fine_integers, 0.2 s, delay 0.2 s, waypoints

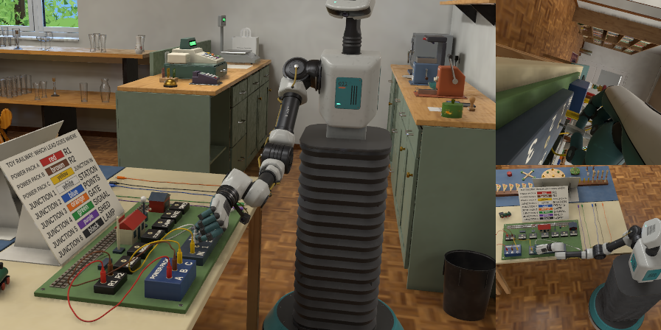R 728 -366 823, 52 -73 -44, 81 58 1, 0, tips 18 35 106, 19 55 108, 7 45 63, -11 43 55, -22 42 51. Base. Camera 2112 40 1416, -95 -18 -26, -19 98 2
72781,-36590,82330,9574,18474,-5850,0,1837,3508,10627,1868,5537,10789,659,4469,6282,-1055,4348,5545,-2185,4182,5068,0,0,0

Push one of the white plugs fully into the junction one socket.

72569,-36365,81547,9586,18504,-5855,0,2128,5195,9641,2261,3956,9613,657,4467,6291,-1076,4361,5504,-2126,4179,5102,7,6,1
